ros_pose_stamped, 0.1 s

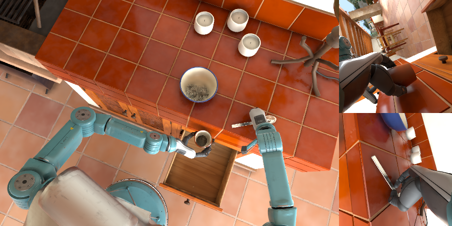R 643 -392 879, 20 -31 -93, 84 55 0, 2, tips 17 34 107, 19 56 108, 7 45 64. L 505 -212 790, 79 -45 -42, 50 87 0, 61, tips 15 -11 125, 21 -86 125, 4 -87 125. Camera 305 -156 1857, 24 10 -97, 37 -93 -1
right_pose: {position: {x: 0.6432, y: -0.3919, z: 0.8786}, orientation: {x: 0.468, y: 0.864, z: -0.091, w: 0.164}}
right_gripper: {position: 0.0018}
right_thumb: {thumb_x: 0.0174, thumb_y: 0.0337, thumb_z: 0.1066}
right_index: {index_x: 0.0189, index_y: 0.0565, index_z: 0.1075}
right_middle: {middle_x: 0.0067, middle_y: 0.0447, middle_z: 0.0639}
left_pose: {position: {x: 0.5054, y: -0.2125, z: 0.7899}, orientation: {x: 0.217, y: 0.815, z: -0.139, w: 0.518}}
left_gripper: {position: 0.0608}
left_thumb: {thumb_x: 0.0153, thumb_y: -0.0110, thumb_z: 0.1245}
left_index: {index_x: 0.0214, index_y: -0.0861, index_z: 0.1254}
left_middle: {middle_x: 0.0041, middle_y: -0.0874, middle_z: 0.1250}

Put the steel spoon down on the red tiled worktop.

right_pose: {position: {x: 0.6549, y: -0.4206, z: 0.8766}, orientation: {x: 0.463, y: 0.866, z: -0.089, w: 0.166}}
right_gripper: {position: 0.0005}
right_thumb: {thumb_x: 0.0185, thumb_y: 0.0380, thumb_z: 0.1044}
right_index: {index_x: 0.0190, index_y: 0.0528, index_z: 0.1064}
left_pose: {position: {x: 0.5026, y: -0.2135, z: 0.8159}, orientation: {x: 0.217, y: 0.815, z: -0.140, w: 0.519}}
left_gripper: {position: 0.0461}
left_thumb: {thumb_x: 0.0152, thumb_y: -0.0279, thumb_z: 0.1226}
left_index: {index_x: 0.0210, index_y: -0.0751, index_z: 0.1243}
left_middle: {middle_x: 0.0040, middle_y: -0.0819, middle_z: 0.1243}
